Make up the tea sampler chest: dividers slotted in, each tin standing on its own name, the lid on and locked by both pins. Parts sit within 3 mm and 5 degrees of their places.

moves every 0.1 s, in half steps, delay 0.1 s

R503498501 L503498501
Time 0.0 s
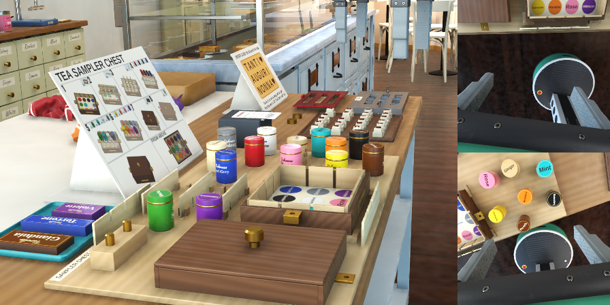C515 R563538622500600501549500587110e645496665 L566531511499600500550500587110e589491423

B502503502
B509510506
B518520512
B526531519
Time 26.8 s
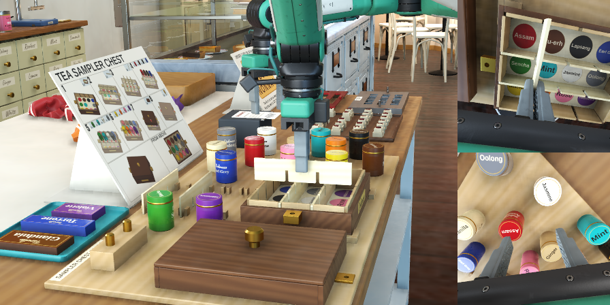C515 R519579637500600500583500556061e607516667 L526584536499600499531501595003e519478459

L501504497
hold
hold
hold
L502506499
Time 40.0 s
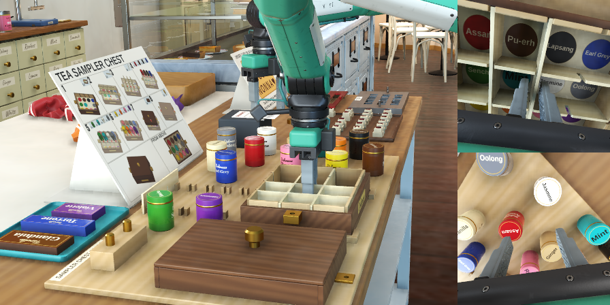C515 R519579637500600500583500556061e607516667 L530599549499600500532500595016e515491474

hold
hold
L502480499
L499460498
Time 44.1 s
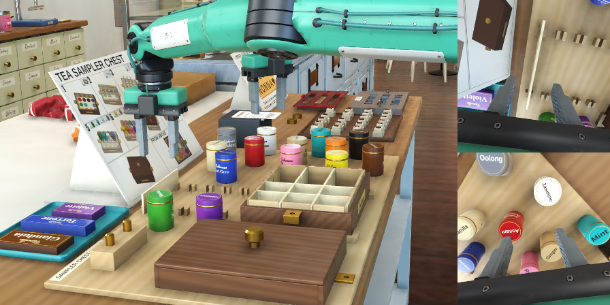C515 R519579637500600500583500556061e607516667 L461584572499600500595501468051e518516497

L502556496
L503566498500500500500e509544525
L503560498e510542527
L503544498e510532520
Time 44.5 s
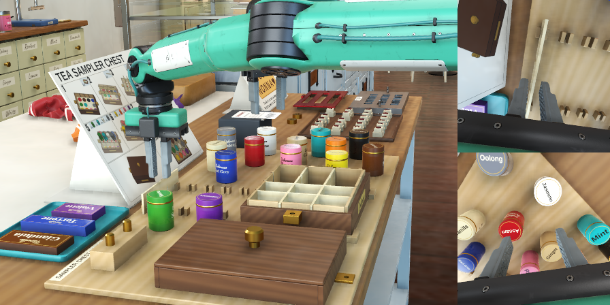C515 R518579637500600500583500556061e607516667 L461596572500600500595500468017e518522498

L502524496
L502512496
L502502496
hold
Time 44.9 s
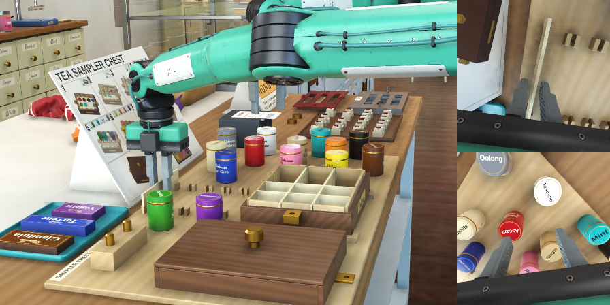C515 R519579637500600500583500556061e607516667 L461601572500600501595501468017e519526500

L502496496500500500483
hold
hold
L503498498
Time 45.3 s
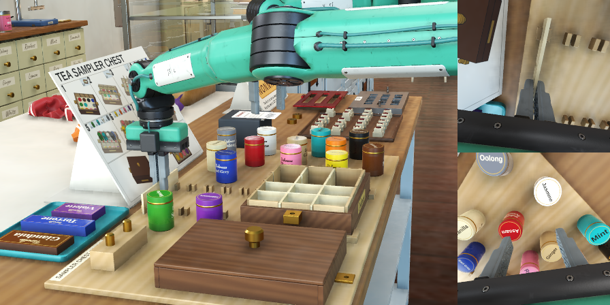C515 R519579637500600500583500556061e607516667 L461601572500600500595500468003e519526500

hold
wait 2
L502480496
L502460496
L502426496
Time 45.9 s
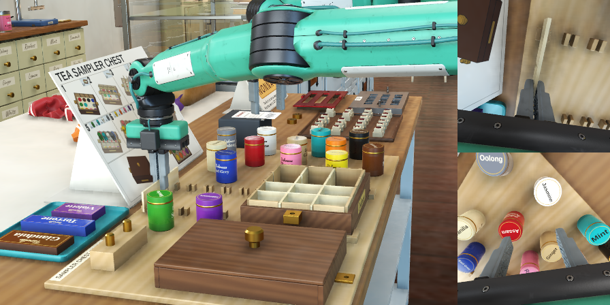C515 R518579637500600500583500556061e607516667 L461599572500600500595501468003e519525500

L508406495500498500500
L524414492500490500500e492444479
L544442491500480500500e489450471
L555468489500470500500e489462464
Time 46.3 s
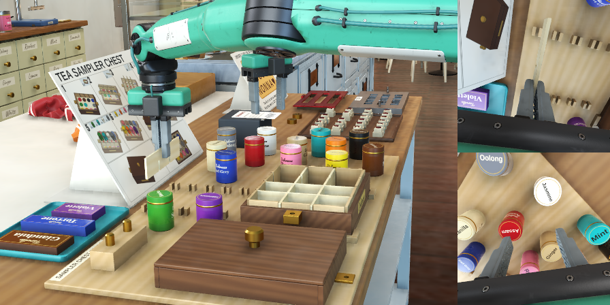C515 R519579637500600500583500556061e607516667 L464583571499600500596501473003e517515495

L562486490499464498500e493472467
L565496487501460497500e493476469
L566498489501460497500
L565496487500460500500
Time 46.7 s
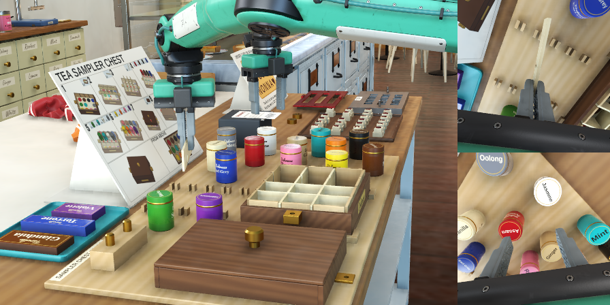C515 R519579637500600500583500556061e607516667 L477580570499600500600501499003e515507486

L566498489500460500500
L565498487500460500500e499480484
L565498487501460497500e502476492
L564496489501460497500
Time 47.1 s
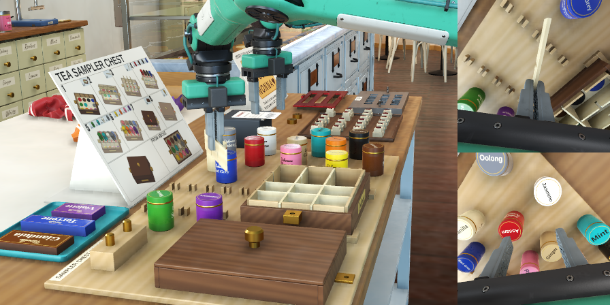C515 R519579637500600500583500556061e607516667 L490580568498600500596501527003e514501481

L564498489500458500500
L565498487500460500500
L566498489500460500500
L564496489499460498500e507476500
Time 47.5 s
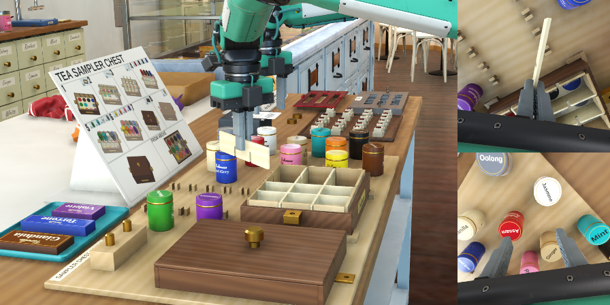C515 R519579637500600500583500556061e607516667 L503580566498600500584501554003e515496478

L565498490499460498500e509474504
L565496490500460500500e508476502
L566498489500460500500e508478505
L565498487502458499500e509478506
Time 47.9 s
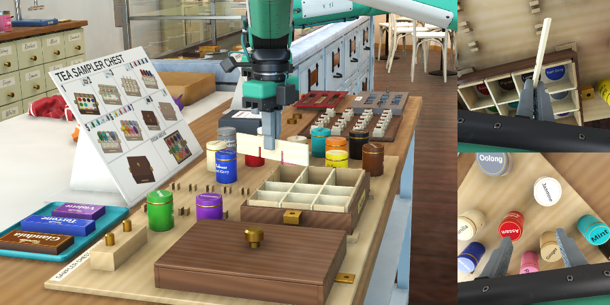C515 R519579637500600500583500556061e607516667 L516580564498600500565501576003e517490478

L565498487502460499500e510478508
L564500489500460500500e512478511
L559504489499462498500e512480516
L547514492499474498500
